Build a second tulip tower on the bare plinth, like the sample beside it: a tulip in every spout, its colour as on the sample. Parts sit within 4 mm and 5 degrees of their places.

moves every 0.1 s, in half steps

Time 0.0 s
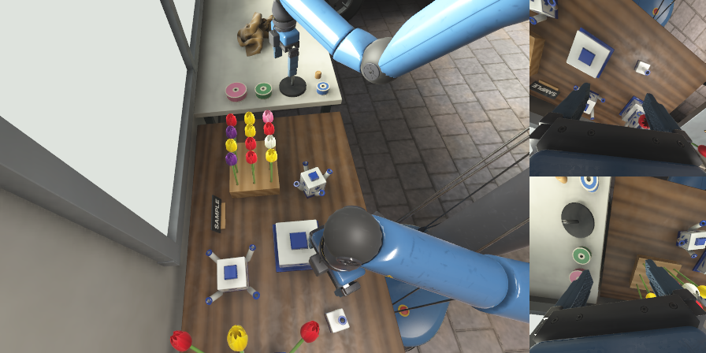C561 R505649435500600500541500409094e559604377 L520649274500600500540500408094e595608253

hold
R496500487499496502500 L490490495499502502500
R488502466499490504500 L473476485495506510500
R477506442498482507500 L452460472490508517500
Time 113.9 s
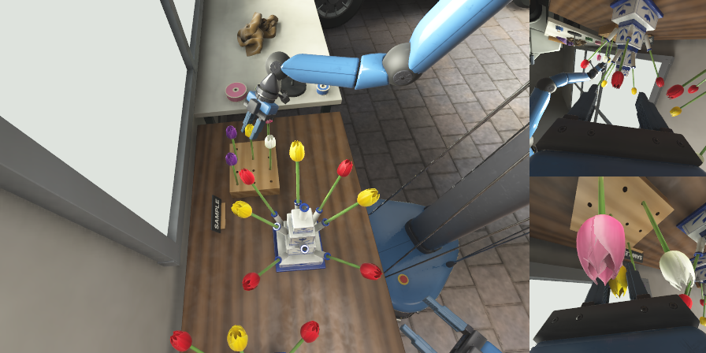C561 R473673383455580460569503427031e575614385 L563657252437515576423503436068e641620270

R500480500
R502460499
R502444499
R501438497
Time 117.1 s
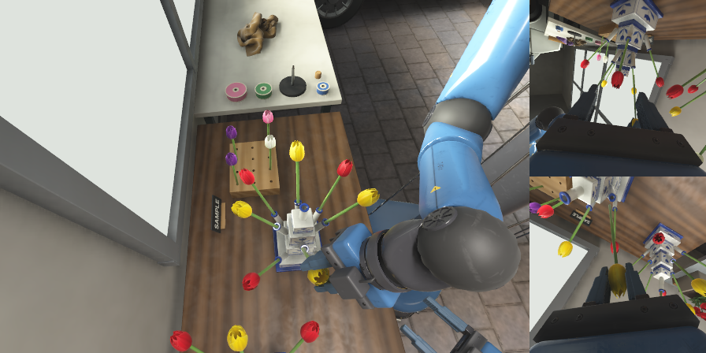C561 R509617265449586504554536424029e577599325 L563657252437515576423503436068e641620270

R510526498
R503508501
hold
R500500500
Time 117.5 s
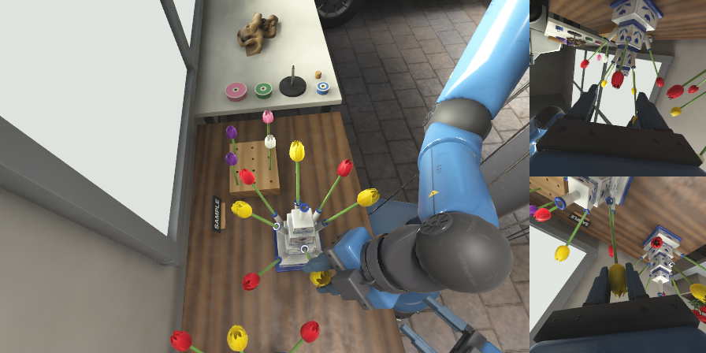C561 R510619265449586504554535424029e578600326 L563657252437515576423503436068e641620270

hold
R501506504
R501514508499500503500
R502518510
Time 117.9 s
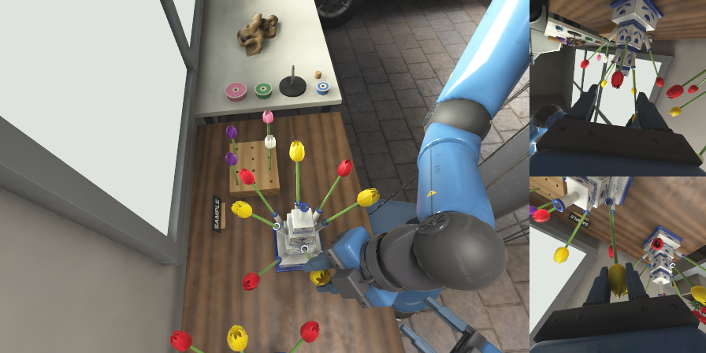C561 R510621266448586503554535424029e578601327 L563657252437515576423503436068e641620270

R501522513
R499528515
R499534515
R500540517
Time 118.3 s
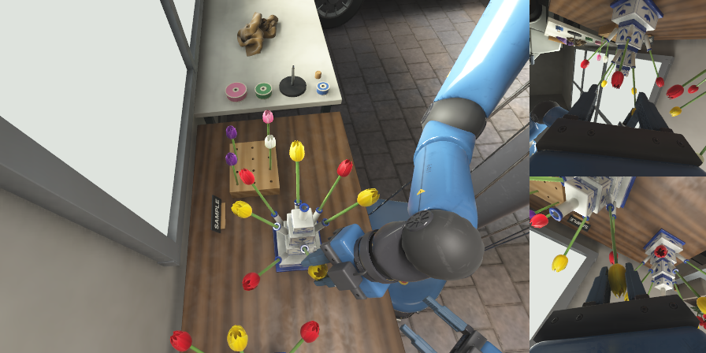C561 R510628269448586503554535424029e580604331 L563657252437515576423503436068e641620270

R500542517
R501540514503498501500
R499534509504498500500
R500520506
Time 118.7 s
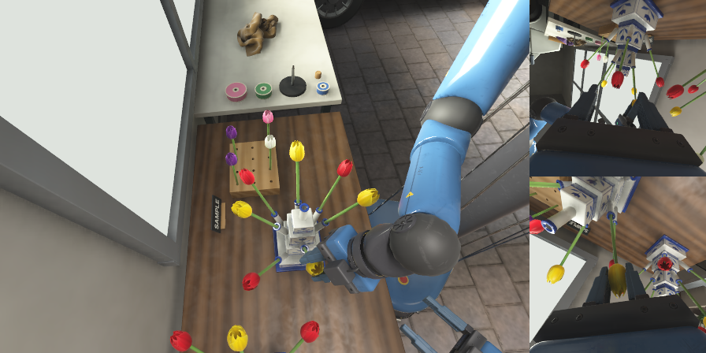C561 R510636272448585505555537425029e582606334 L563657252437515576423503436068e641620270

R501506502
hold
hold
R500500500500500500525
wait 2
